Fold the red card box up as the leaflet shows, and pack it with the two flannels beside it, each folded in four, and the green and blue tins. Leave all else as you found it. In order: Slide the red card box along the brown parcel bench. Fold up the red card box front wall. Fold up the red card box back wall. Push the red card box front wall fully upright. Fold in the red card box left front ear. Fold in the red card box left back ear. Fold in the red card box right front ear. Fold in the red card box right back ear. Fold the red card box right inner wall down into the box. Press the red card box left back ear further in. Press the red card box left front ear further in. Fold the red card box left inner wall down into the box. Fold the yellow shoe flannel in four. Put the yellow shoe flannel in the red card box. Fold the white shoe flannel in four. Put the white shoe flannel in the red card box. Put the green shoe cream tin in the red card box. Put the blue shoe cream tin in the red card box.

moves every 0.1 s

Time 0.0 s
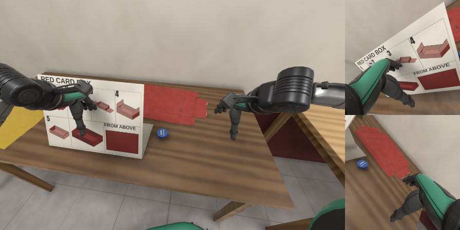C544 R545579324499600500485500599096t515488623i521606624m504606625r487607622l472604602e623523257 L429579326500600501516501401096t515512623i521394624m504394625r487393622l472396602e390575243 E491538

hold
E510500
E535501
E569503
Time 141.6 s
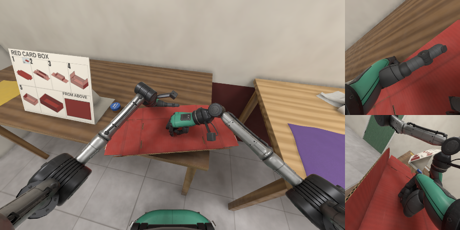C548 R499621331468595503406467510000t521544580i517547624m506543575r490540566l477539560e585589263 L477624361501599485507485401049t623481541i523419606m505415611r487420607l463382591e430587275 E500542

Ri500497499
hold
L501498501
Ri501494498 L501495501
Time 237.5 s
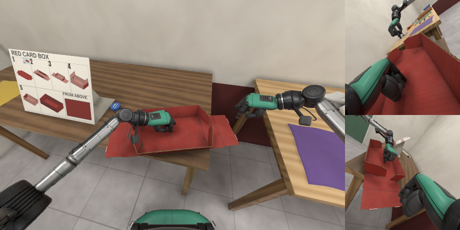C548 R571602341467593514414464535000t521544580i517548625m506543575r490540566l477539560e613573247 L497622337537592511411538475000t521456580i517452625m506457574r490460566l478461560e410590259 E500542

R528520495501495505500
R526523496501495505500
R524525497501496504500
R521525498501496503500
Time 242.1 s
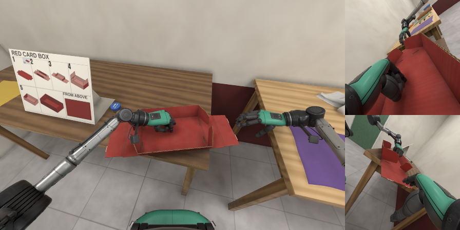C548 R588623339455588512415453523096t515488623i521604625m504606625r487607622l472604602e606577254 L496622337537592511411538475000t521456580i517452625m506457574r490460566l478461560e410590259 E500542

R502534502500497501500
R500531501 Li499496501
R496525501500498501500
R487515500500497500500 Li499495502
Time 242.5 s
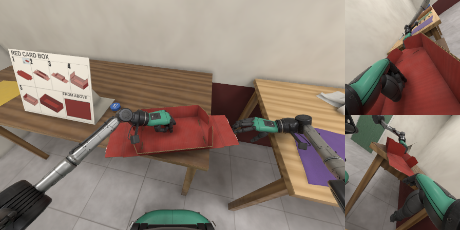C548 R587635339453588511415452521096t515488623i521604625m504606625r487607622l472604602e600579262 L497622337537592511411538475000t521456580i517453624m506457574r490460566l478461560e410590259 E500542

R479507501500496500500 Li499494502
R484503501500497500500 Li499495501
R494501501 Li499496501
Li499495501
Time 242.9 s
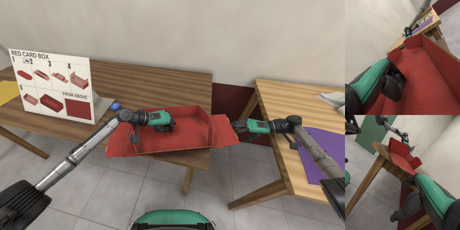C548 R581638339452587509414451516096t515488623i521604625m504606626r487607622l472604602e598580262 L497622337537592511411538475000t521456580i517451625m506457574r490460566l478461560e410590259 E500542

Li499493502
Li499492502
R499496502500499500500 Li498491503
R497491502500497500500 Li499498501
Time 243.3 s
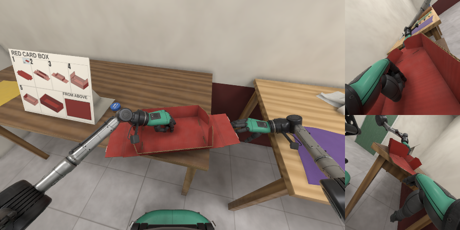C548 R581636339452587509414451516096t515488623i521604625m504606626r487607622l472604602e598580262 L496622337537592511411538475000t521456580i517451625m506457574r490460566l478461560e410590259 E500542

R495488503500496499500m500502499
R495487503500496499500
R494485503500495500500 Li499496501
R493483503499495499500 Li499496501
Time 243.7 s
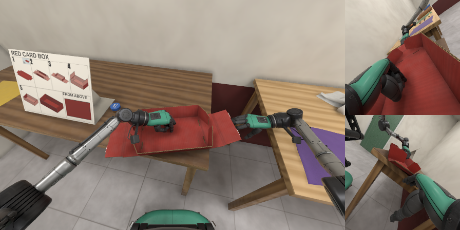C548 R578630339452587506413451510096t515488623i521604625m504607625r487607622l472604602e599579262 L496622337537592511411538475000t521456580i517452624m506457574r490460566l478461560e410590259 E500542

R493482503499495499500
R492482503500495499500m500501500 Li499494501
R492483504500495498500
R492484503499496498500e505495502 Li499493502
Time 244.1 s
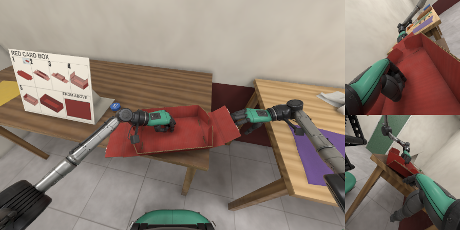C548 R575622340453588502412453503096t515488623i521604625m504607625r487607622l472604602e600578264 L496622337537592511411538475000t521456580i517450624m506457574r490460566l478461560e410590259 E500542

R491485503500496499500 Li500501500
R491486503500496499500 Li500502500
R491488503500497499500 Li501504499
R492490502499498499500 L500508500i500499500
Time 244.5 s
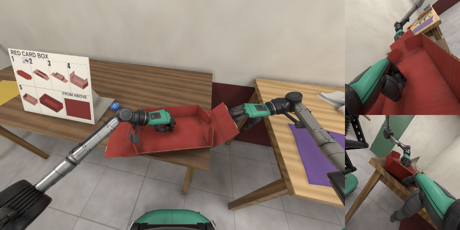C548 R572616340454589500411454499096t515488623i521604625m504607625r487607622l472604602e601576264 L497621337537592511411538475000t521456580i517452624m506457574r490460566l478461560e410589259 E500542

R495494501 Li500501500
R498498501500499500500 Li501506498
Li501507497
Rm499500500 Li501506498
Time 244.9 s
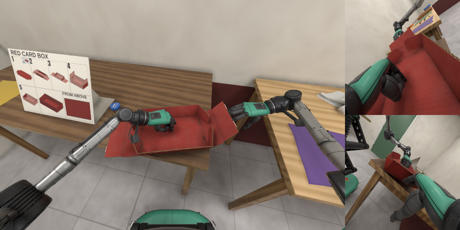C548 R571615340455589499411454498096t515488623i521604625m504607625r487607622l472604602e600576265 L497621337537592511411539475000t521456580i517453624m506457574r490460566l478461560e410589259 E500542

Rm499500500 Li501506498
Rm499500500 Li501506497
Rm500501500 Li502509496
Rm501501500
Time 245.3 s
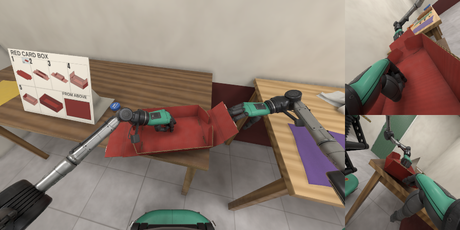C548 R571615340454589499411454498096t515488623i521604625m503606625r487607622l472604602e600576265 L497621337537592511411539475000t521456580i518453624m506457574r490460566l478461560e410590259 E500542

Li501508497
R497497500 Li501511495
R494492500500499500500 Li501511495
R492490500500498500500 Li502511495
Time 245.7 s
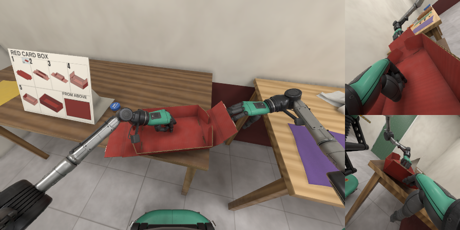C548 R569613340454589499411454497096t515488623i521604625m504606626r487607622l472604602e601576264 L497621337537592511411539475000t521456580i518456623m506457574r490460566l478461560e410590259 E500542

R490489501500498501500
R488489501500497501500 Li502509496
R487489500500497501500m500501499 Li501508496
R485489499499498501500m500502499
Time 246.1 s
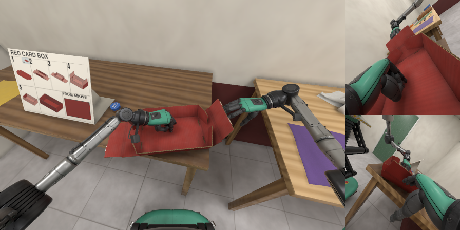C548 R564608340453588497412453493096t515488623i521604625m504605626r487607622l472604602e600576265 L497621337537592511411539475000t521456580i518456623m506457574r490460566l478461560e410590259 E500542

R484489499499498502500 Li501506497
R483490499500498502500m500503499 Li502508496
R483492499500498502500 Li502509496
R483494499500498503500m500503499
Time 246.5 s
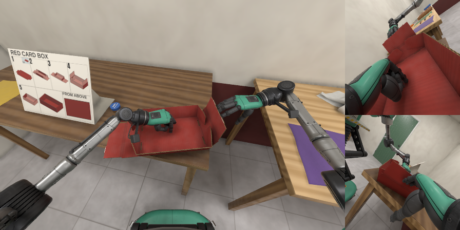C548 R557604339451587495413451491096t515488623i521604625m504606625r487607622l472604602e599577265 L497621337537592511411539475000t521456580i522459622m506457574r490460566l478461560e410589259 E500542

R483495499 Li498507496
R484497499500500502500 Li497503498
R485498499499500502500 Li499504498
R486500500499500502500m500503500 Li499500500
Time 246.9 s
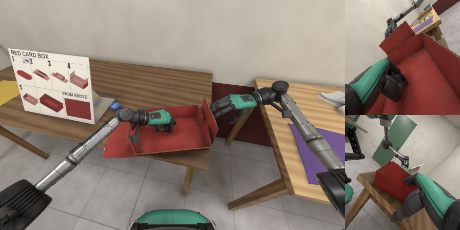C548 R551603338448585494415448491096t515488623i521604625m504606625r487607622l472604602e597579265 L497621337537592511411538475000t521456580i520461621m506457574r490460566l478461560e410589260 E500542

R488500500 Li499501499
R492500500500500501500
hold
Li499501500
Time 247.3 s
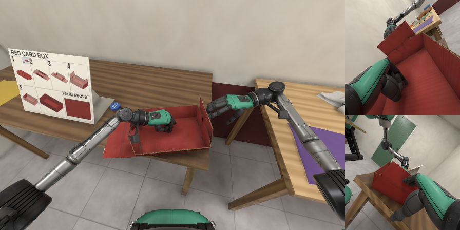C548 R548603338447585494416447491096t515488623i521604625m504607625r487607622l472604602e596580265 L497621337537592511411538475000t521456580i519462620m506457574r490460566l478461560e410589260 E500542

hold
Rm499502500 Li499500500
Li500501500
L499508500i499500500
Rm500501500
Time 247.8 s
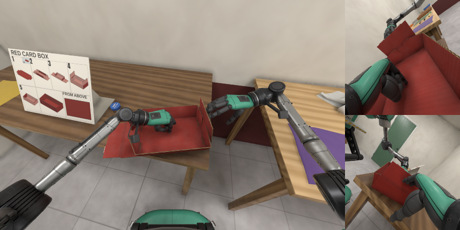C548 R548603338447585494416447491096t515488623i521604625m504607625r487607622l472604602e596580265 L496621336536593511411538475000t520457580i519461621m506457574r490460566l478461560e410589260 E500542

Li497495501
R501504501 Li496495501
R502511500500500498500 Li496494501
R501517500 Li496494501
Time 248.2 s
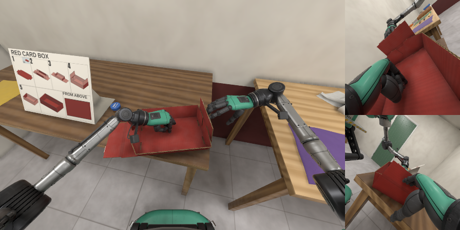C548 R549604338448585495415448491096t515488623i521604625m504607625r487607622l472604602e596580265 L496621336536593511411538475000t520458581i518459622m506457574r490460566l478461560e410589259 E500542

R501518500500500498500 Li495493502
R501514500500500498500 Li495493502
Li495493502
R500503501 Li495493502
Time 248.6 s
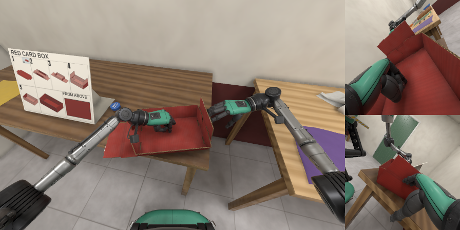C548 R549610338450586495414450491096t515488623i521604625m504607625r487607622l472604602e596581264 L496621336536593511411538475000t520457581i518458623m506457574r490460566l478461560e410589259 E500542

Li495492502
R500501501 Li494492502
Rt499493498i501508497m500515496r498516493l496508494 Li494492502
Rt499492497i502507497m500517495l495507495 Li494491502
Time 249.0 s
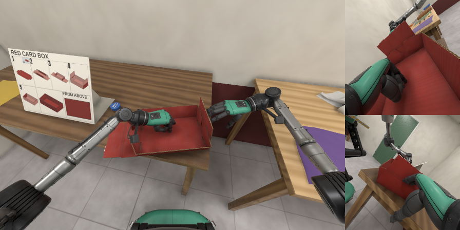C548 R549610338450587495414450491096t515485622i522608623m504612624r486615619l470608599e596581264 L496621336536593511411538475000t520457580i518456623m506457574r490460566l478461560e410589259 E500542

Ri502507497m501517494r497515493l494507495
Ri502506497m501516494r497515491l495508493 Li495493501
Ri501508496m502516493r498514490l497507493
Ri501509495m501516492r498514489l498507493 L502508500i494493502
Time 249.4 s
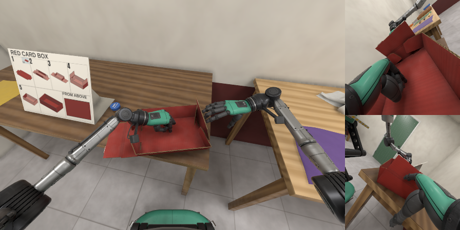C548 R549610338450586495414450491096t514480620i524617619m505624620r483635607l464617591e596581264 L496621336536593511411538475000t520456580i518456623m506457574r490460566l478461560e410589259 E500542

Ri501509495m501516492r499513488l497507493 Li494492502
Ri501508494m499515491
Ri501507495m498515490r500504496l499502497 Li493490502
Ri501506495m497514489l500501498 Li493489502
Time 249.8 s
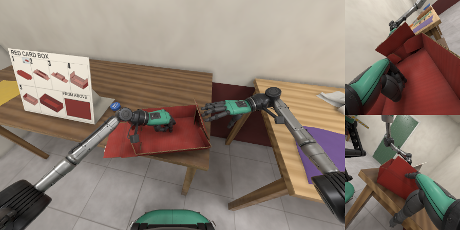C548 R549610338450586495414450491096t514480620i525625614m504640611r482646597l462623586e596581264 L496621337536592511411538475000t521456580i517454624m506457574r490460566l478461560e410589259 E500542

Rm497513488l499502497
Ri500506495m498509492 Li493490502
Ri500506495m500502500r500499500l499503495 Li493490502
Rm502496507 Li493490502
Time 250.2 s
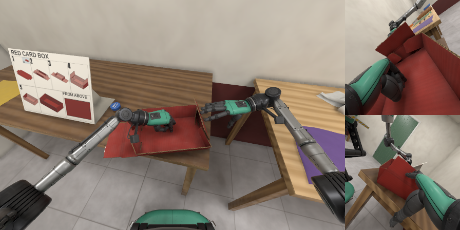C548 R549610338450586495414450491096t514480620i525629612m502650603r482645598l462624585e596581264 L496622337536592511411538475000t521456580i517450625m506457574r490460566l478461560e410589259 E500542

Ri501506495m504495507
Ri501506495m506495506 Li494493501
Ri501506495m506495506 Li494494501
Ri500505495
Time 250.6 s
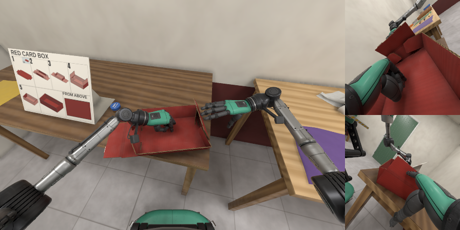C548 R549610338449586495414449491096t514480620i526635607m507647609r482645597l462624585e596581264 L496622337537592511411538475000t521456580i517449625m506457574r490460566l478461560e410589259 E500542

Ri500505495m501500501 Li495496500
Ri500505495m498507494
Rm494511487 Li496498500
Ri501505495m492509489 Li496499500
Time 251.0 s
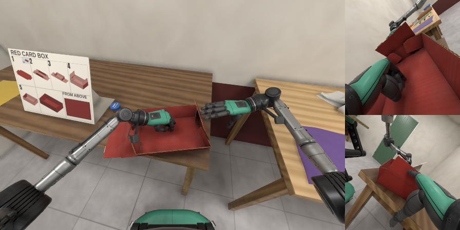C548 R549610338450586495414449491096t514480620i526640602m504654601r482645597l462624585e596581264 L496621337537592511411538475000t521456580i517449625m506457574r490460566l478461560e410589259 E500542

Ri501504495m492507489 Li495497501
Rm495503494
Rm500499501 Li495497500
Ri500504496m506493509
